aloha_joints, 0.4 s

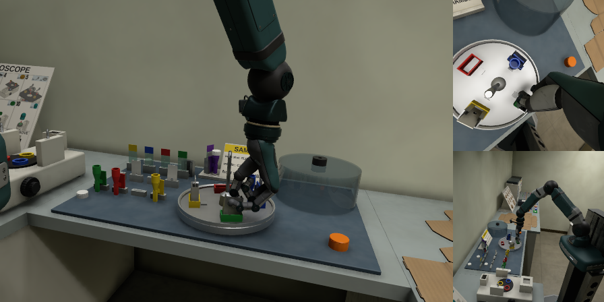R joints 53 46 99 40 42, 371 -356 60, 1 65 -76, -9 -75 -65, 0, tips 37 57 112, 20 42 64, 5 42 114. Torso joints 728. Base. Camera -186 -270 313, 96 -12 -26, -10 -99 7
[0.924, 0.803, 1.721, 0.701, 0.725, 0.00, 0.037, 0.057, 0.112, 0.020, 0.042, 0.064, 0.005, 0.042, 0.114, 0.728, 0.000, 0.000, 0.000]

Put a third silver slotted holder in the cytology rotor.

[0.924, 0.802, 1.721, 0.700, 0.724, 0.00, 0.035, 0.058, 0.112, 0.021, 0.042, 0.064, 0.005, 0.042, 0.115, 0.728, 0.000, 0.000, 0.000]
